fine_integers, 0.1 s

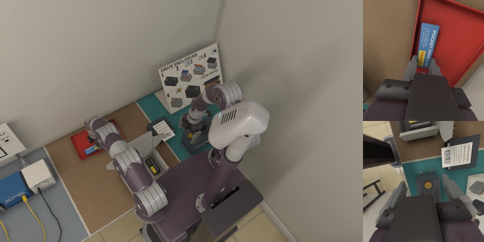R 295 -179 1007, 0 17 -99, 100 1 1, 94. L 579 190 820, 0 0 -100, 100 -2 0, 33. Base. Camera -216 364 2284, 39 -37 -84, -59 -81 9
29465,-17910,100735,-21251,-21413,-1907,9400,57897,19019,82034,-22428,-21967,0,3303,0,0,0

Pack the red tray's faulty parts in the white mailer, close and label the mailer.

29504,-17892,100728,-21257,-21421,-1910,9400,57865,19042,83468,-22468,-21906,17,113,6,0,0
